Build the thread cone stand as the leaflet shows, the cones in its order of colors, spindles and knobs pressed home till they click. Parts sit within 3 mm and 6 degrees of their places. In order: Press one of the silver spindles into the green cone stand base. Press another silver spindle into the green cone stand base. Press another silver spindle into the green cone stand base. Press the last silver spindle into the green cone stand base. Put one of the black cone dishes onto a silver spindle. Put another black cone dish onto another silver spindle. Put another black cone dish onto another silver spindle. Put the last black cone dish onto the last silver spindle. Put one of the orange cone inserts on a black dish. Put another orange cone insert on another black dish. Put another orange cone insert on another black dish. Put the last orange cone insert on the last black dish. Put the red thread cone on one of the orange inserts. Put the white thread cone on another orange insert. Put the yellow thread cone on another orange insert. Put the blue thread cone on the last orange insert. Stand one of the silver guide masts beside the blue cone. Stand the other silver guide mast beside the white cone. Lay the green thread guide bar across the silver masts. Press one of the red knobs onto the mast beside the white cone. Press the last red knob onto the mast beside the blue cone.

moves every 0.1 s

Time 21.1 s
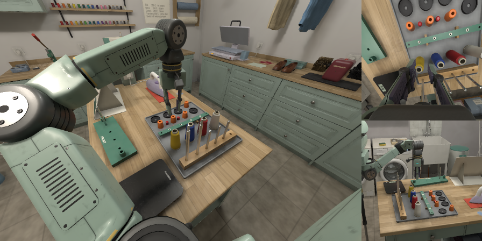C540 R495569354499600500595501532029e430535294 E476540

R569505493e531504537
R569505494e535502535
R569504494e540505536
R568505493e544504534
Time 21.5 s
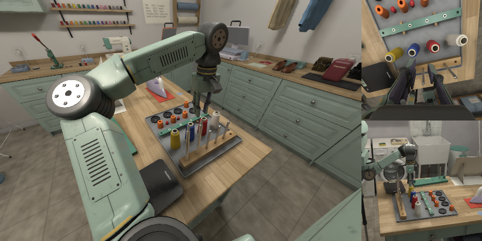C540 R524571351500600500595501532029e445536309 E476540

R568506494
R565506494
R553507495e541507522
R537508497e529514519
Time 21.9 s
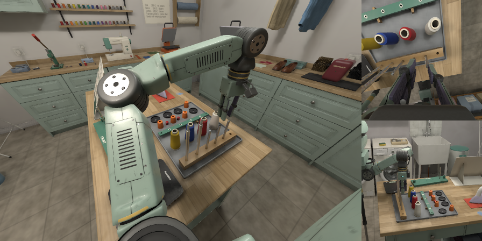C540 R546573349499600500595501532029e464536320 E476540

R520507499
hold
hold
hold
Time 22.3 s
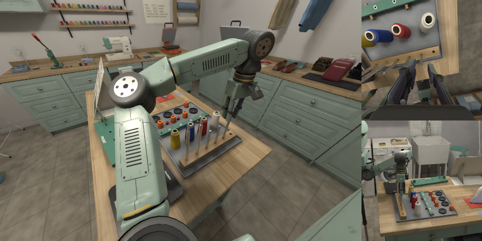C540 R551575348500600500595500532029e468539322 E476540

R500511499500501500500
R500521498
R499529499
R499529500
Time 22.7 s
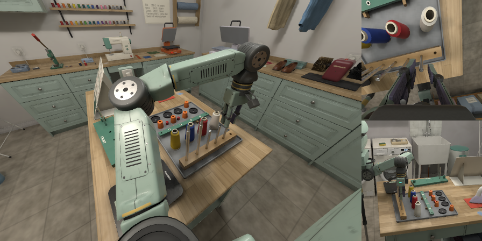C540 R551584348500600500595500531029e466542323 E476540

R500528500
R500522500
R500513500
hold
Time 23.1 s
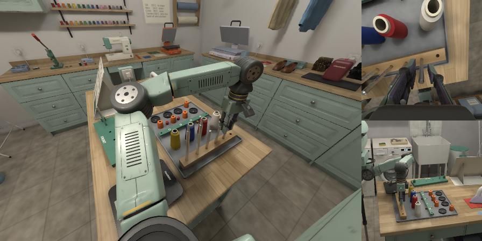C540 R551592348500600500595500531029e465546325 E476540

hold
hold
R500499500500500500472
hold
hold
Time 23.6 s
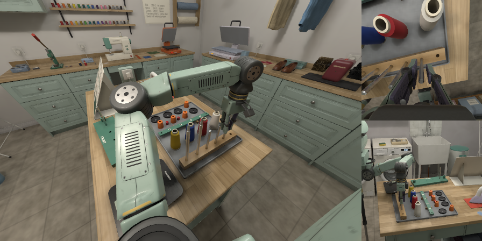C540 R551591348500600500595500531018e465546325 E476540

hold
hold
hold
hold
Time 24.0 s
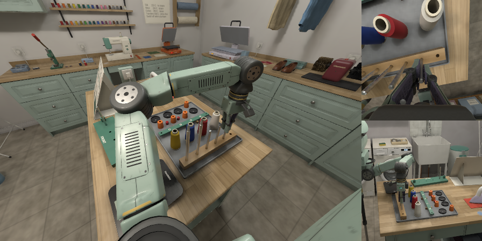C540 R551591348500600500595500531007e465546325 E476540

hold
hold
hold
R500483500
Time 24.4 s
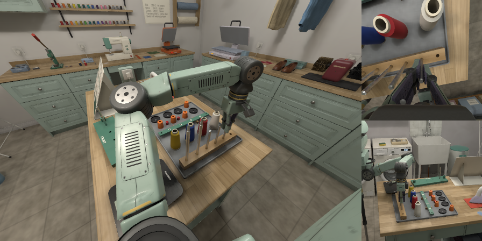C540 R551591348500600500595500531007e465546325 E476540

R499465500
R495447500
R488441501
R472445504
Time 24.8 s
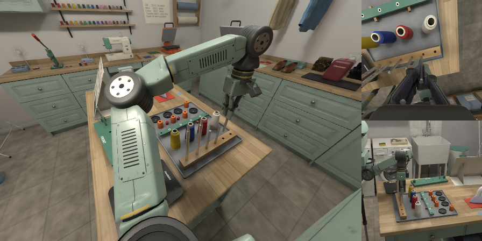C540 R548572348500600500595500531007e466539321 E476540

R455455506
R441470508
R435484507
R432497507
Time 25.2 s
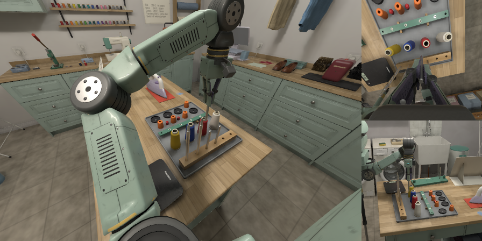C540 R523558351501600500595499531007e453536314 E476540

R432507507
R433513507e456516477
R433516506e458507468
R432516506e460506464
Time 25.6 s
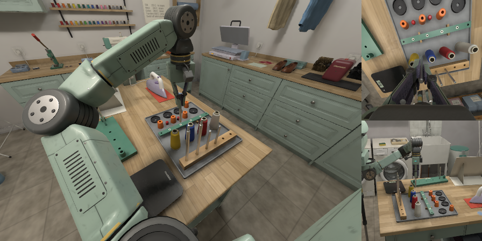C540 R499563354500600500595500531007e435541304 E476540

R432515506e466504464
R432515506e470504465
R434515506e474508469
R434515506e478509472
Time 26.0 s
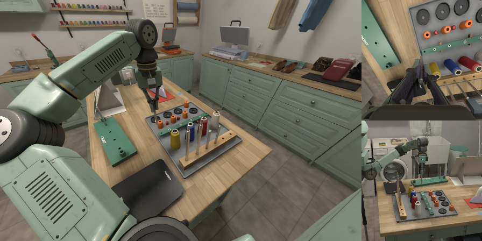C540 R468570357501600500595500531007e422544290 E476540

R433516506e482504471
R433515506e485504475
R433514506e487509481
R432515506
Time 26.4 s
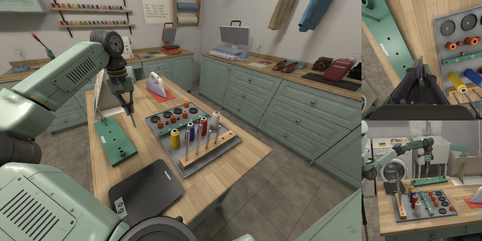C540 R440576360501600500595499531007e415547281 E476540

R434516506
R435515506
R436515506
R447515505
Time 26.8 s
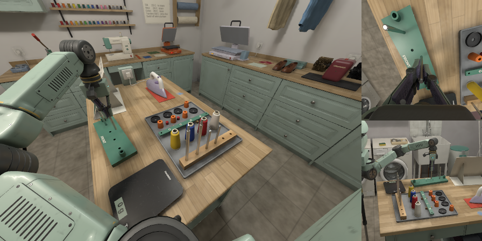C540 R416581362501600500595499531007e411552278 E476540

R463514504
R481508503
hold
hold
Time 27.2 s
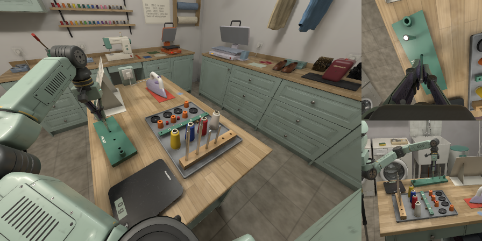C540 R406585363500600500595500531007e411554278 E476540

hold
hold
R500500501
R500501502
R500503502
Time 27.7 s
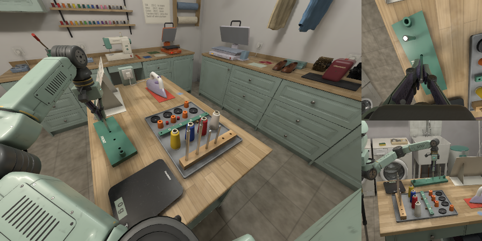C540 R406585364500600500595500531007e411554279 E476540

R500504501
R500506500
R500507500
R501509500e498502497
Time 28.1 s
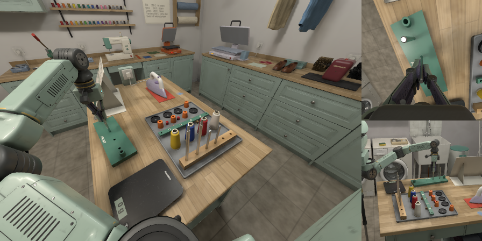C540 R406587364500600500595500531007e411555279 E476540

R501510500e499498496
R500510499e499496495
R500509500e500497496
R500508500
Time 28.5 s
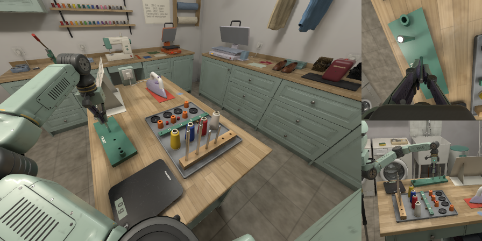C540 R406591364500600500595500531007e410554277 E476540

R500510500
R499511500
R500509500
R500504500
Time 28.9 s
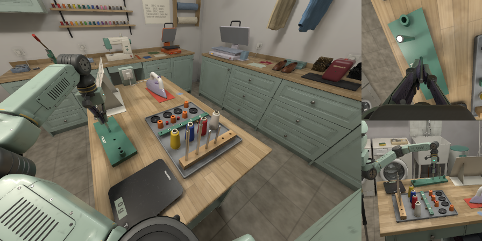C540 R406591364499600501595500531006e410554277 E476540

R500500500
R500498500
hold
hold
R500499500500500500518
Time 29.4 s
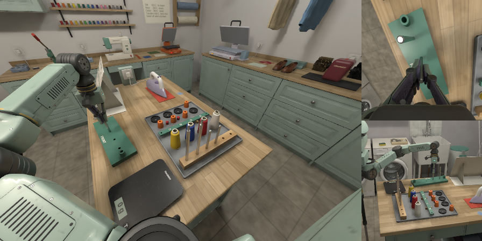C540 R406591364500600500595500531006e410554277 E476540

hold
hold
hold
R500500500
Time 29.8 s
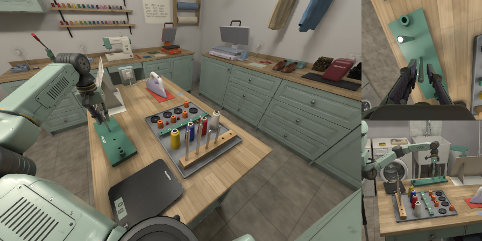C540 R406591364500600500595500531025e410554277 E476540

hold
hold
hold
R500484500500500500504
R500467500
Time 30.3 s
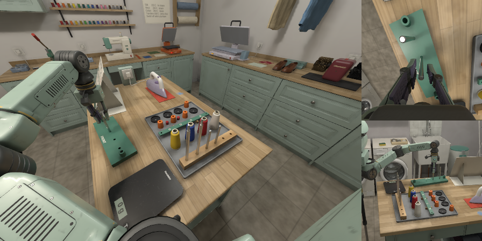C540 R406587364500600500595500531028e411553277 E476540

R501449500
R504443499
R516450498
R531466495499501500500
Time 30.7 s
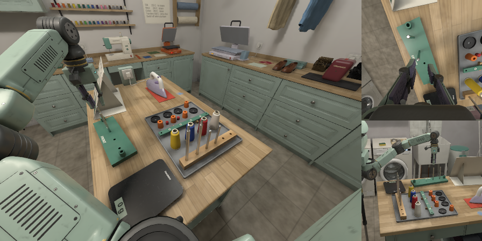C540 R411566363500600500595500531029e417542281 E476540

R547485493499503500500
R558497491500503500500
R564503489500503500500
R566504489500503499500
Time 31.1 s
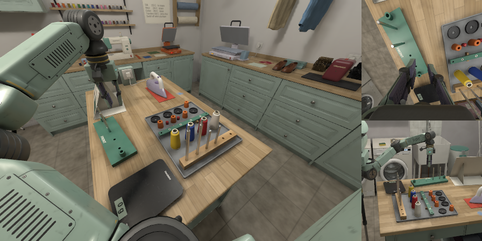C540 R434564359499600500596501527029e417539278 E476540

R567504489500504499500e504493501
R565504490499503499500
R567504489499503499500
R565504490500503499500
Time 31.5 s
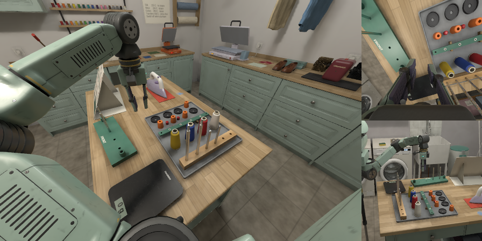C540 R461566354499600500598501522029e420536280 E476540

R565504490500503499500
R567504489500504499500
R566504489500504499500e516501528
R566504489500503499500e519502531
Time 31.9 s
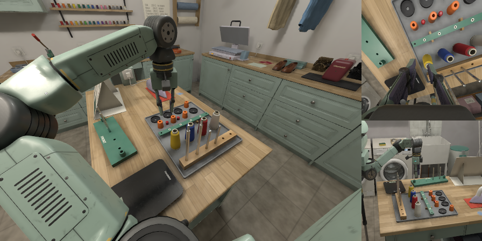C540 R488568350499600501599501517029e426534288 E476540

R566504490499503499500e524502534
R566503490499503499500e528503536
R565503490e532501535
R565504490e535506537
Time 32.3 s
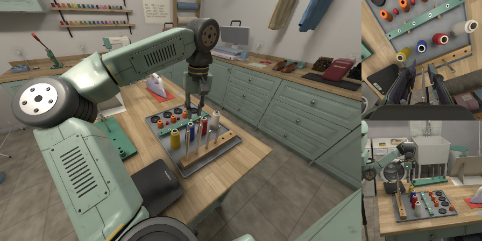C540 R515569345499600500599501514029e438534302 E476540

R563505490e539504534
R561506490e540501528
R547511492e531508525
R531515495e520515521
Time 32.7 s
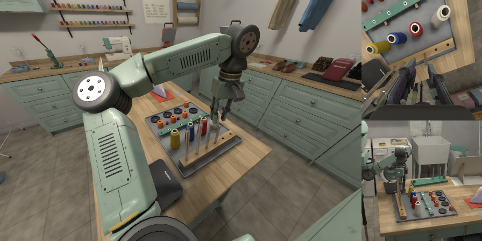C540 R537573341499600500599501514029e454536315 E476540

R514513499e508513512
R504505500
hold
hold
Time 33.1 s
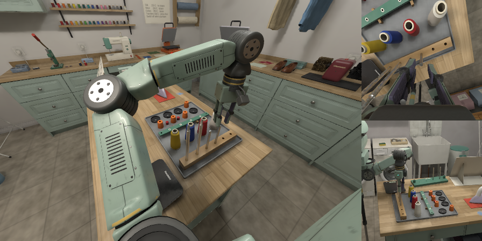C540 R540575341500600500599500514029e456539318 E476540

R499511500
R499522499
R499529499
R500530500
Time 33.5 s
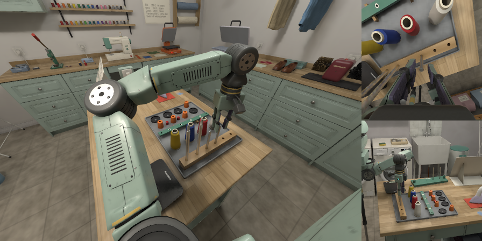C540 R539584341500600500599500514029e454542319 E476540

R500528500
R500522500
R500513500
hold
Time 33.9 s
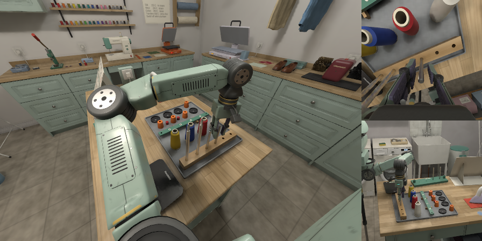C540 R539591340500600500599500514029e453546320 E476540

hold
hold
R500499500500500500472
hold
R500500500
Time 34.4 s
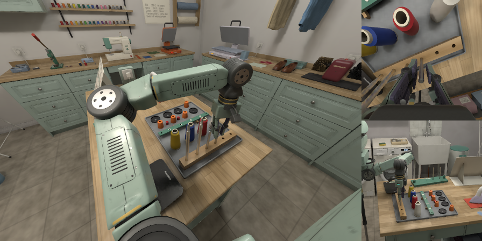C540 R539591340500600500599500514018e453546320 E476540

hold
hold
hold
hold
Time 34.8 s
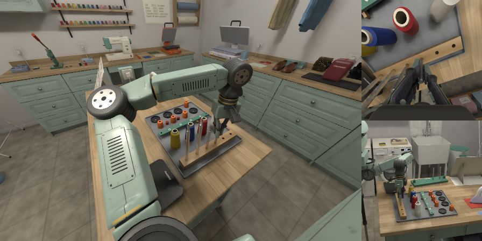C540 R539591341500600500599500514007e453546320 E476540

hold
hold
hold
R500484500
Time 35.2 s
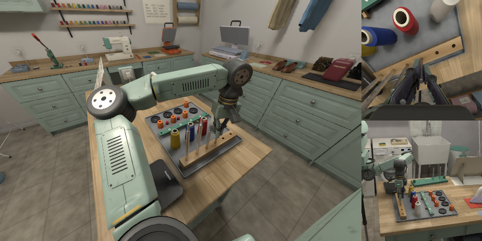C540 R539591341500600500599500514007e453546320 E476540

R499466500
R495449500
R489443500
R475444502
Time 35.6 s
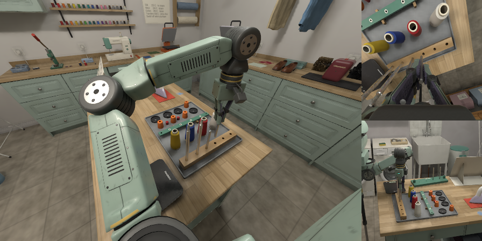C540 R536570341500600500599500514007e454539317 E476540

R462453503
R448467504500500500500
R439480504
R435494504e460509475
